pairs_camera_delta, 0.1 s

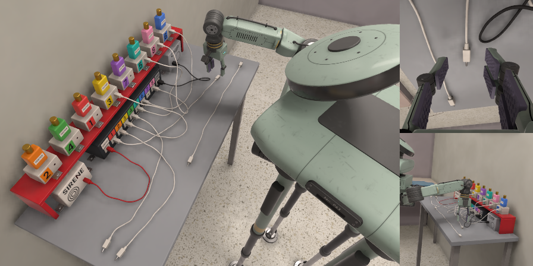R 73 -278 1242, 9 49 87, -81 -47 35, 51. Base. Camera 894, 0 -60 -80

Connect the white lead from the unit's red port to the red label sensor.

position x=+0 y=+4 z=+5 rotation rx=+0.0 ry=+0.0 rz=+0.0 grip=-30
